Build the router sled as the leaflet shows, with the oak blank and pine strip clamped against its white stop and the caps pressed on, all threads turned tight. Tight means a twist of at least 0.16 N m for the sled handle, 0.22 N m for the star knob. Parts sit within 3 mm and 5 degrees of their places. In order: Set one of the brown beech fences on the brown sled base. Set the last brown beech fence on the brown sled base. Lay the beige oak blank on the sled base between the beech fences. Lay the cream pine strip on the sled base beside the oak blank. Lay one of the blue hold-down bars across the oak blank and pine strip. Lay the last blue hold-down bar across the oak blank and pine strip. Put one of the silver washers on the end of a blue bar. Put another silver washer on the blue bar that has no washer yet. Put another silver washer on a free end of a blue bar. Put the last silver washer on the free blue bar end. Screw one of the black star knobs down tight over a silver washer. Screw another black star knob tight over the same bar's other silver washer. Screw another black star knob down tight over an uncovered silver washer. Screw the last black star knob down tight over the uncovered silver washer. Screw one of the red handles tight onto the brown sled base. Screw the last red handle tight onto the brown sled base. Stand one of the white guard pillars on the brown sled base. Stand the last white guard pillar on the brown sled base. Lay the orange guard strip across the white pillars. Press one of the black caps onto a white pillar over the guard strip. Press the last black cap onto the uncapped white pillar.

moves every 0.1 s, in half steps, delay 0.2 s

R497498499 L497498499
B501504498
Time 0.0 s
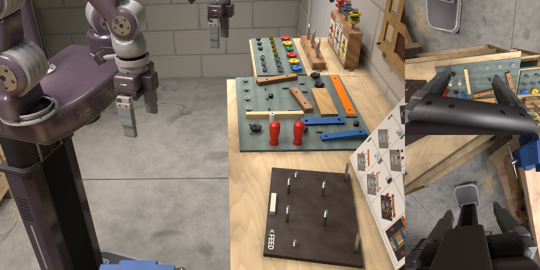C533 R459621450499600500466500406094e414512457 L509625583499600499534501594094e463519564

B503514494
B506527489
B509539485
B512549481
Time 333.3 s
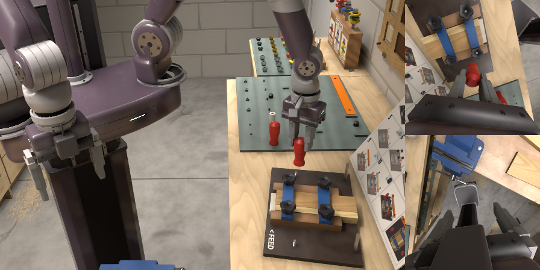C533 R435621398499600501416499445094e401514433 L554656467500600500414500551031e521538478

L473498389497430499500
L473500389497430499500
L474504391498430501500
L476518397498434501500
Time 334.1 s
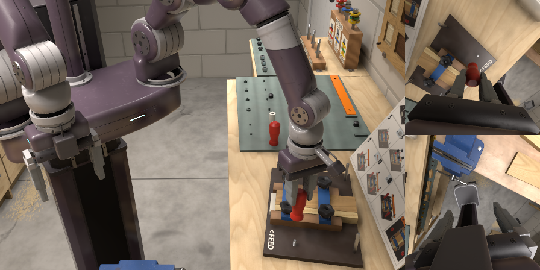C533 R434621398499600501416499445094e401514433 L545663424499600502409500459031e515549452

L498526488497492499500
L498512496
L498502501500498500500
hold
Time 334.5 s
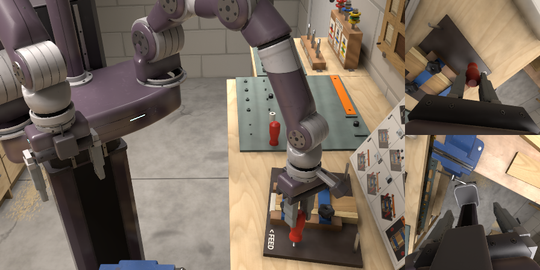C533 R434621398499600501416500445094e401514433 L544670420499600500413500451031e516555448

hold
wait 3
L498500501
L497502504
L497504504
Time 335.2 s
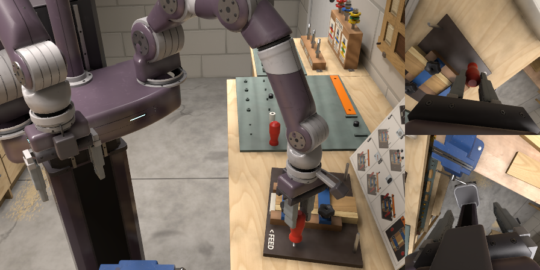C533 R434621398499600501416500446094e401514433 L544670420499600501413500450031e516556448

L497506504
L497510504
L497514504
L497512504
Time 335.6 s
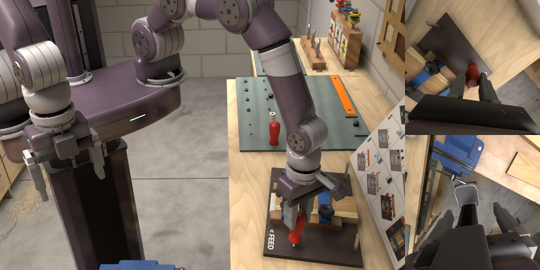C533 R434621398499600501416500445094e401514433 L544672420499600501413500450031e517557448

L498508501
hold
hold
hold
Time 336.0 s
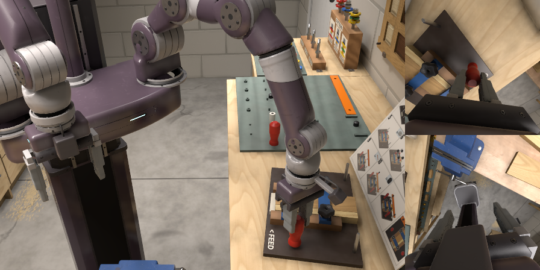C533 R434621398499600501416500445094e401514433 L544675420499600501413500450031e517559448

L498502501
L498504501
L498506501
L498506501
hold
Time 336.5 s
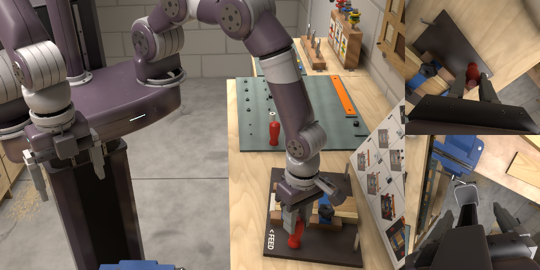C533 R434621398499600501416500445094e401514433 L544676420499600501413500450031e518560447

L498504501500506500500
L498504501500530500500
L499504503500558500500
L499504503500586500500
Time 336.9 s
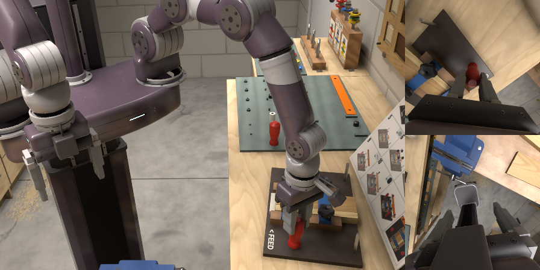C533 R434621398499600501416500445094e401514433 L544676420499600501411500454031e518560447

L499504503500606500500
L499504503500614500500
L498504501500618500500
L500504500500616500500
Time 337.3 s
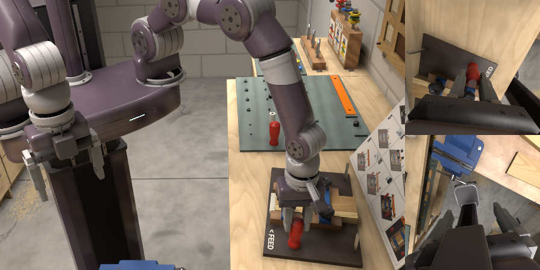C533 R434621398499600501416500446094e401514433 L544676421499600501402499520031e518560447

L500504500500616500500
L500504500500618500500
L500504500500616500500
L500504500500616500500
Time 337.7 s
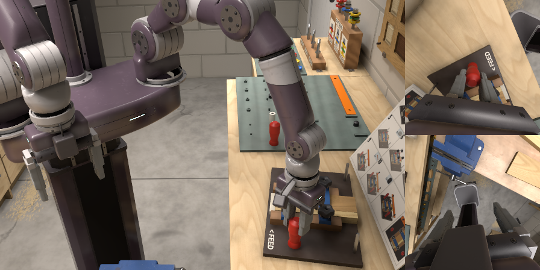C533 R434621398499600501416500445094e401514433 L544676420500600501452499588031e518560447

L500504500500616500500
L500504500500618500500
L500504500500616500500
L498504501500616500500
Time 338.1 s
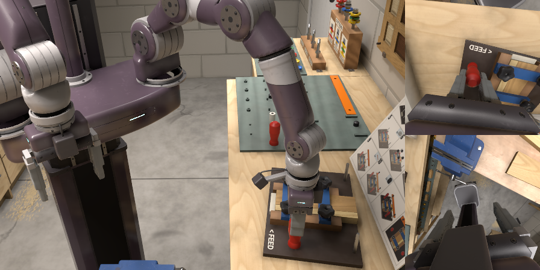C533 R434621398499600501416500445094e401514433 L544676420500600500537500593031e518560447

L498504501500616500500
L498504501500618500500
L498504501500618500500
L498504501500616500500
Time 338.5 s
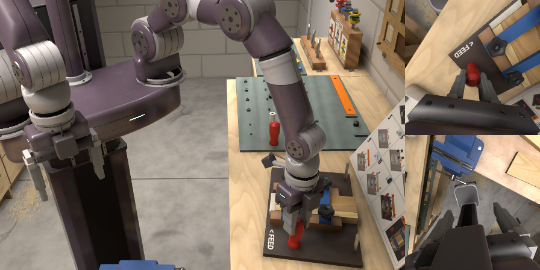C533 R434621398499600501416500445094e401514433 L544676420499600500595501531031e518560447

L498504501500616500500
L498504501499614498500
L498504501499616498500
L498504501500618500500
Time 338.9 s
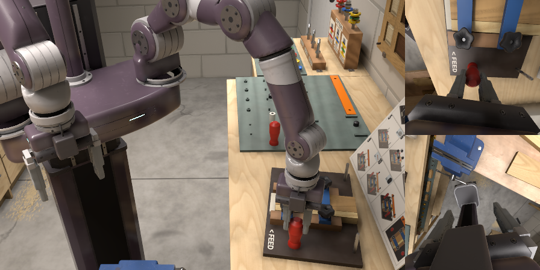C533 R434621398499600501416500445094e401514433 L544676420499600500585501448031e518560447

Re500502500 L498504501500616500500e503500494
L498504501499616498500
L498504501499612498500
L498504501500598500500
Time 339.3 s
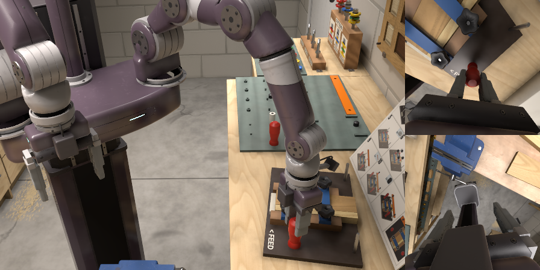C533 R434621398499600501416500445094e401514433 L544676420499600500515501401031e518560447

L498504501500574500500
L498504501499542498500
hold
hold
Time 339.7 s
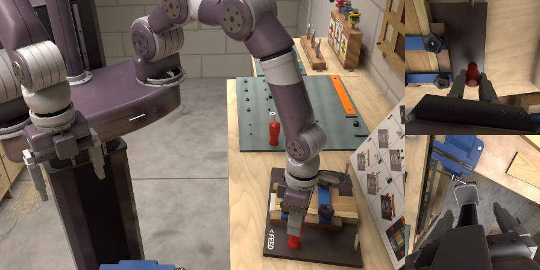C533 R434621398499600501416500445094e401514433 L544676420499600501452500412031e518560447

L498504501500502500518
hold
hold
hold
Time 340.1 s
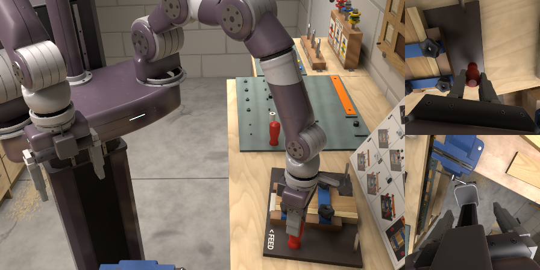C533 R434621398499600501416500446094e401514433 L544677421499600501449500414049e518560447

L497496504499494498500
L498494501499472498500
L500494500499444498500
L500496500500414500500
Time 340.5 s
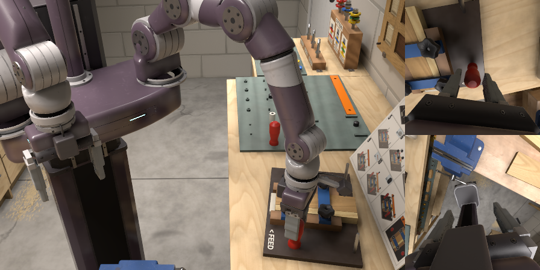C533 R434621398499600501416500446094e400514433 L544677421499600501453500412049e518560447

L498498501500396500500
L498498501500388500500
L498498501500388500500
L498498501500388500500
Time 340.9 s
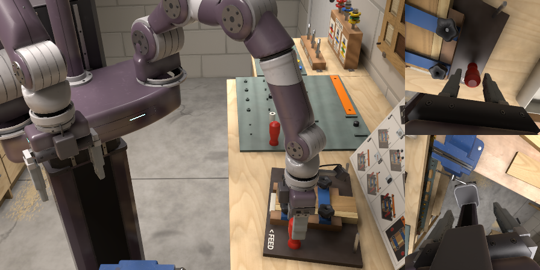C533 R434621398499600501416500445094e401514433 L544676420500600501519501402049e518560447

L498498501500388500500
L498498501500388500500
L498498501500386500500
L499498503500386500500
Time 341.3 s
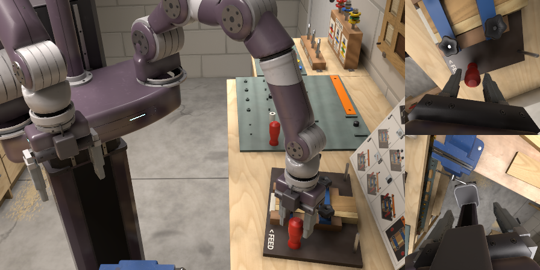C533 R434621398499600501416500445094e401514433 L544676420499600501586501449049e518560447

L499498503500386500500
L498500501500388500500
L498500501500388500500
L498498501499388498500
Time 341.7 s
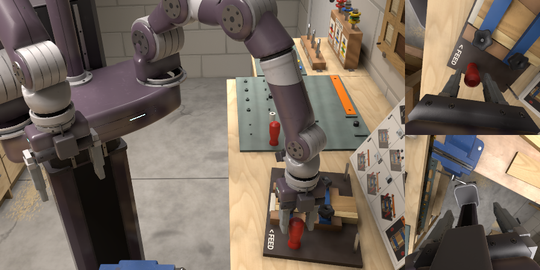C533 R434621398499600501416500445094e401514433 L544676420499600501595500533049e518560447

L498498501499388498500
L496498502500386500500
L496498502500386500500
L498498501498388501500
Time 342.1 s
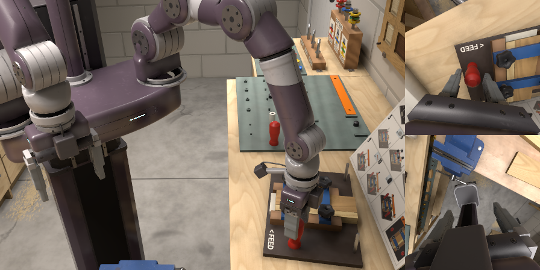C533 R434621398499600501416500445094e401514433 L544676420500600501537499593049e518560447

L498498501498390501500
L498498501500388500500
L498498501500386500500
L498498501499388498500
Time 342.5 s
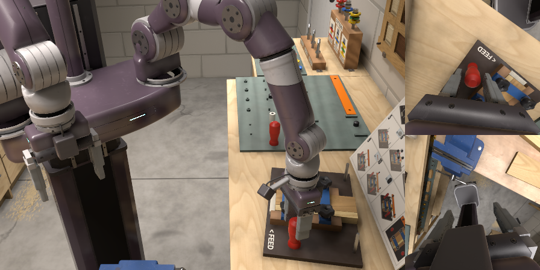C533 R434621398499600501416500445094e401514433 L544676420499600501455499589049e518560447

L498498501499388498500
L498498501500388500500
L499498503500390500500
L499498503500406500500
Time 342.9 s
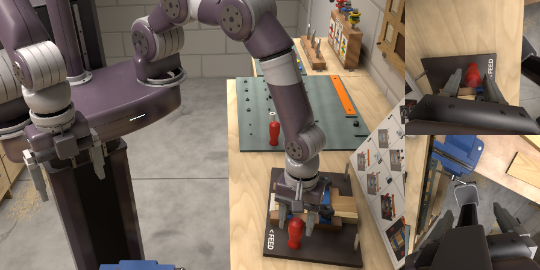C533 R434621398499600501416500445094e401514433 L544676420500600500403500524049e518560447

L498498501500428500500
L498498501500460500500
L498498501499488498460
L498498501499498498460
